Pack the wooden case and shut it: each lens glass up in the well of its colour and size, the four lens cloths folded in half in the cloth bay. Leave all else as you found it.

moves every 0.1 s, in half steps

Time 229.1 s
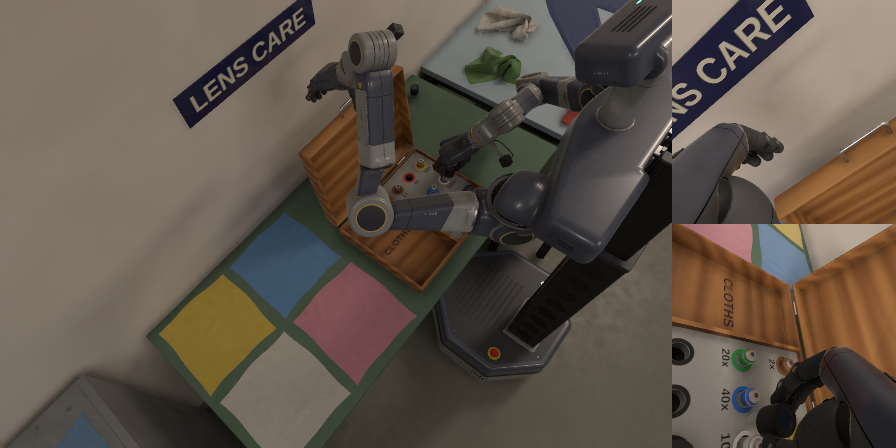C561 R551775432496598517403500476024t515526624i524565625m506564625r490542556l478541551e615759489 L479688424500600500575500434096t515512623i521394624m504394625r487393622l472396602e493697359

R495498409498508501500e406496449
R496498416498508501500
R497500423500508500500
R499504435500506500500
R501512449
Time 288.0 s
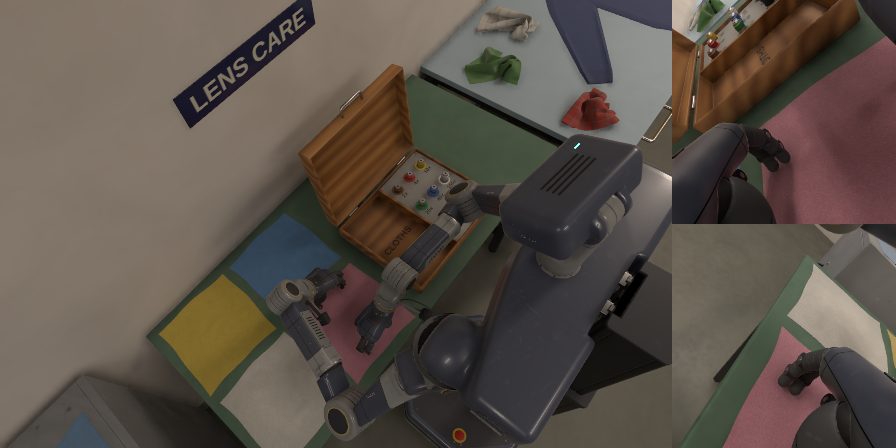C561 R492806321500600500433500425071t515504624i524590625m506589625r490540566l479539560e558766401 L460806353500600500434500425071t515496624i524410625m506411625r490460566l478461559e477765270

R503502500
R503502500 L502504499
R503502500
hold
Lm500499500
R503502500502500499500
hold
Rt500506500i500495500m500496500 Lt500495500i500505500m500504501
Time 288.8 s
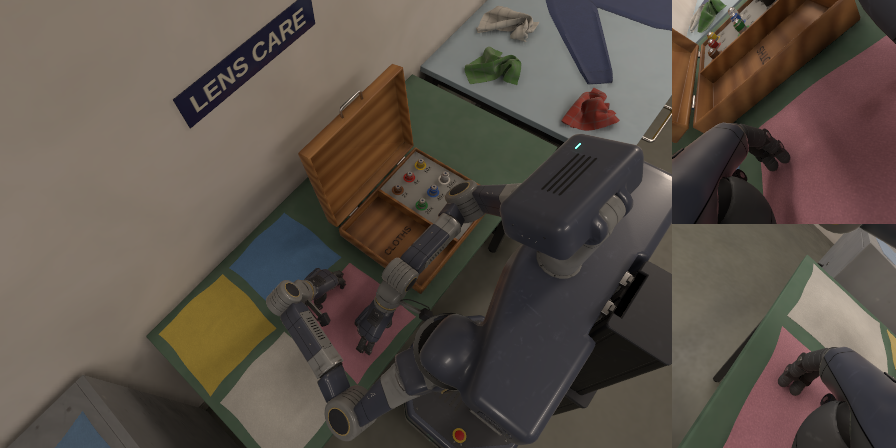C561 R492806321499600500433499425071t515504624i524590625m506589625r490540566l479539560e558766401 L460806352500600500434500425071t515496624i524411625m506410625r490460566l478461559e477766270

Rt500514500i500487500m500488500 Lt500488500i500513500m500512501
Ri500487500 Lt500488500
Rt500512500i500488500m500488500 Lt500488500i500512500m500501500
Rt500511500i500488500m500488500 Lt500490500i500511500m500498500
Rt501510500i500493500m500488500 Lt500491500i500505500
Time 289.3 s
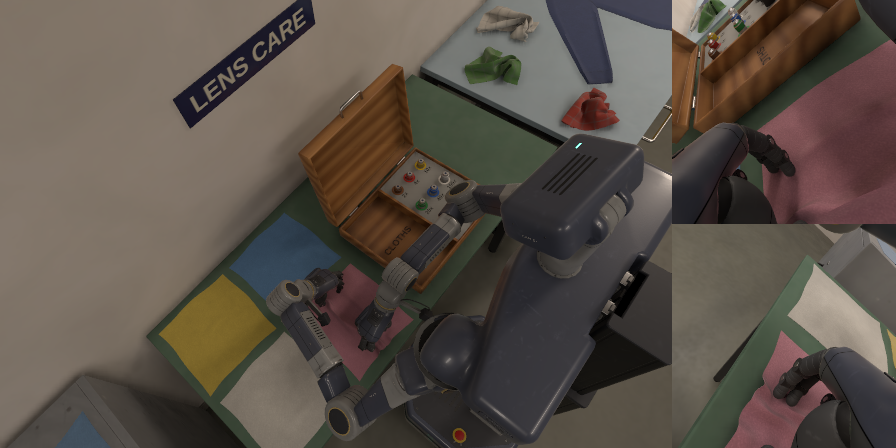C561 R492806321499600500433500425044t514516624i524575626m506576625r490540566l479539560e558766401 L460806353500600500434500425048t515483624i524428625m507413625r490460566l478461559e477765270

Rt501510500i500494500m500495500 Lt500490500i500505500
Rt501503500i500496500m500495500 Lt501498500i500501500m500504500l501500500
Rt501500500i500499500m499500500 Lt501494498i499504499m500508499r500500497l501500498
Rt501506499i500497499m500497499 Lt501490498i499505499m500510499
Rt501511498i499494499m500495499r500500497l500500498 L503504500r500500497l501500497
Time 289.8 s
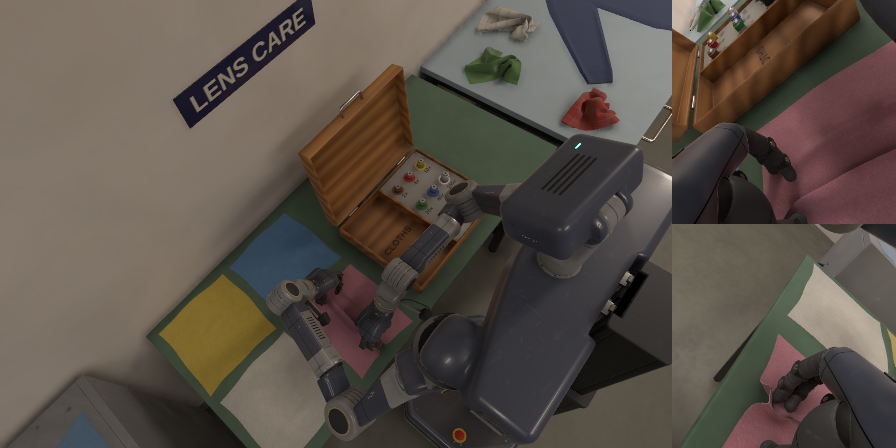C561 R492806321500600500433500425034t515520625i524569625m506569625r490540566l479539560e557766401 L460806353500600500434500425038t515477624i523434625m507415625r490460564l479461558e477765270

Rt501512498m500494499l501500497 Lr500500497
Rr500500497 Lt500496500i500503500m499507500l500500498
Rt501507498i500496499m500497499r500500497l501501497 Li500503500r500500497l500500498
Rt500503500m500498500 Lt500496500i500503500m500507500r500500497l500500498
Rt500499501i500498500r500500497l500500498 Lt500496499i500504500m500507500l500499498
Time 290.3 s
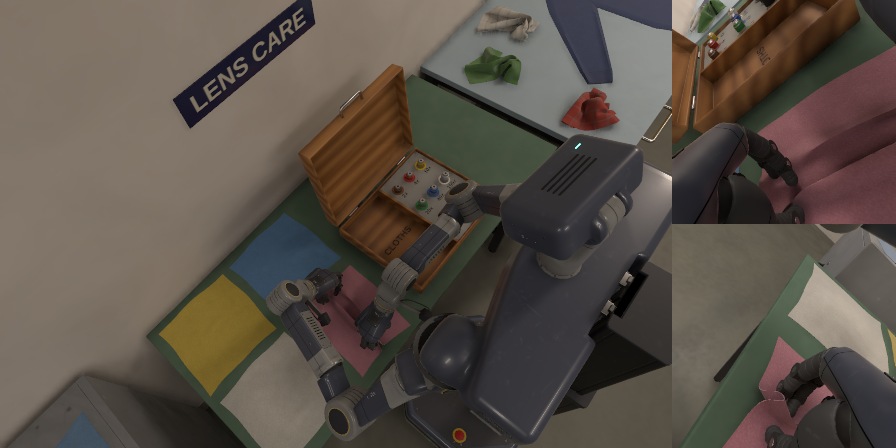C561 R492806321500600500433500425015t516533623i523563624m506562624r490540561l479540555e557766401 L460806353500600500434501425025t516470624i523439624m506421625r491460559l479461554e477766270

Rt499497501m500500501r500501498l500500498 Lt500495499m500507500r499499497l500499498
Rl500501499 Li500503499m500507499l500499498
Rr500501501l500501500 Lt500497499i500503499
Rt500498500r500500502l500500502 Lm500506499r500499499l500499499
Rt500498501r500500503 Lt500499500i500501500m500503500l500499499
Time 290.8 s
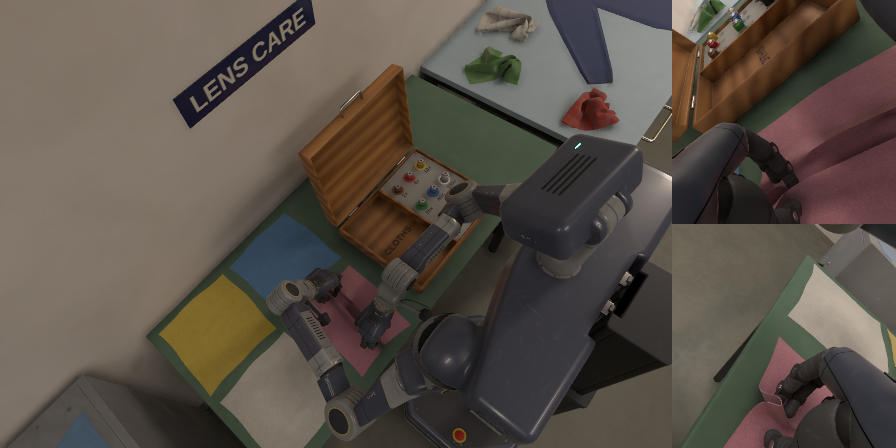C561 R492806321500600500433500425018t515530623i523563625m506562624r490541560l479540554e557766401 L460806353500600500434500425016t516465622i523443624m506426624r490459557l478459552e477766270

Rl500499502 Lt500501501i500500501r500498499
Rr500500502l500499502 Lt500503501i500499501m500501500r500499500l500500501
Rr500499502 Lm500501501r500500502
Lt499503501r500501503l501501503
Rl501500501 Lr500501504l501501503
Rr499500501 Lt500502501l501501503
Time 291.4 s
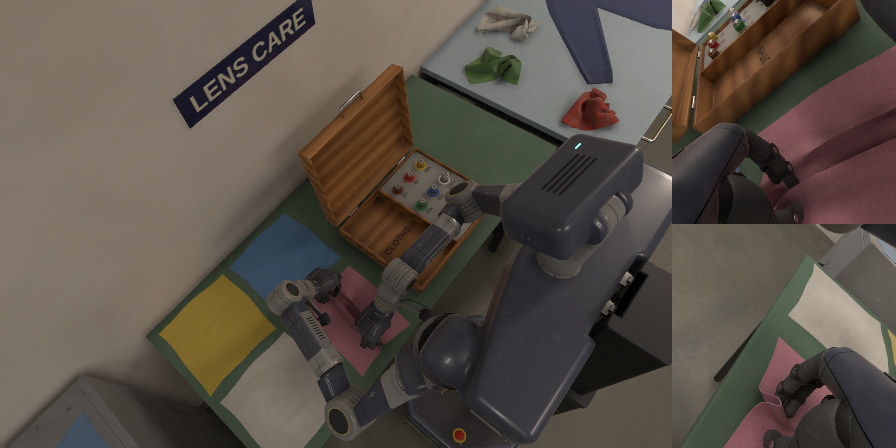C561 R492806321500600500433500425018t515529624i523562625m506562625r491540564l479539557e557766401 L460806353500600500434500425019t515468624i523443625m506426625r490458560l479459554e477765270

Lr500501503l500501503
Rl500500501
Lt500502500r500501502
Lr500500502l501500501
hold
Ll500500501
Lr500500501
hold
Rt500499500m500499500 Lt500499500
R503500500t500504499i500497500m500497500r500500499l500500499e497494505 L502500499t500495500i500502500m500503500r500500499
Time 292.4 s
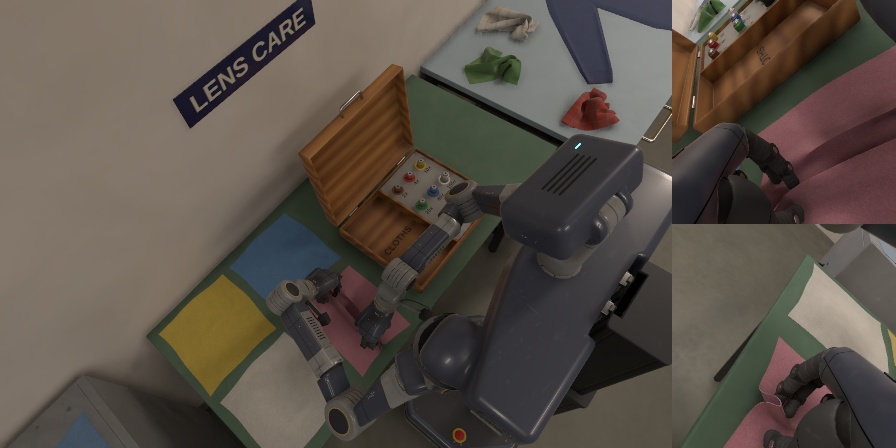C561 R492806321500600500433500425018t515530624i523562625m506562625r490540565l479539559e557766401 L460806353500600500434500425020t515470624i523443625m506427625r490459565l478460558e477766270

R503498500t501508498i500496499m500496499r500500497l501500497 L502498499t500492498i500504499m500505499r500500497l501500498
R501496502i500496499m500496499 L502496499
R501494502t500506499i500497500m500496499r500500497l501501497 L502494499t500494498i500503499m500504499r500500497l501499498
R503494500i500498500r500500497l501501498 Lr500500497l501499498
Rt500502500i500498500m500498500l500501498 Ll500500498
